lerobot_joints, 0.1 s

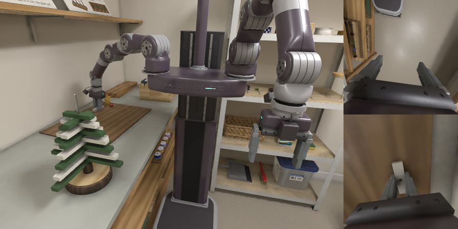R joints 117 87 10 35 2 43 67, -185 -681 26, 0 -7 -100, -11 -99 7, 23. L joints 8 35 20 85 0 40 -7, 498 245 240, 0 0 -100, 0 100 0, 94. Torso joints 883. Base. Camera 957 77 531, -90 -19 -39, -21 98 2
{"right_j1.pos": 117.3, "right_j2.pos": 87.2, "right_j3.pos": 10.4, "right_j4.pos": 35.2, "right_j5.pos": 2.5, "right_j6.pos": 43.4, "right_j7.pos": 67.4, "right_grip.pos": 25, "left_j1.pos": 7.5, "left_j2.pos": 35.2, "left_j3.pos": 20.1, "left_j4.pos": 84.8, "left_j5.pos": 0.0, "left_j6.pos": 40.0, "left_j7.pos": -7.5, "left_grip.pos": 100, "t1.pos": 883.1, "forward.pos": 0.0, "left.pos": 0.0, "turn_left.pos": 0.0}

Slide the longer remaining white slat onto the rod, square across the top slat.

{"right_j1.pos": 116.8, "right_j2.pos": 78.6, "right_j3.pos": 14.5, "right_j4.pos": 41.9, "right_j5.pos": 2.6, "right_j6.pos": 41.1, "right_j7.pos": 67.7, "right_grip.pos": 0, "left_j1.pos": 7.6, "left_j2.pos": 35.2, "left_j3.pos": 20.1, "left_j4.pos": 84.7, "left_j5.pos": 0.0, "left_j6.pos": 40.0, "left_j7.pos": -7.6, "left_grip.pos": 100, "t1.pos": 883.2, "forward.pos": 0.1, "left.pos": 0.0, "turn_left.pos": 0.0}
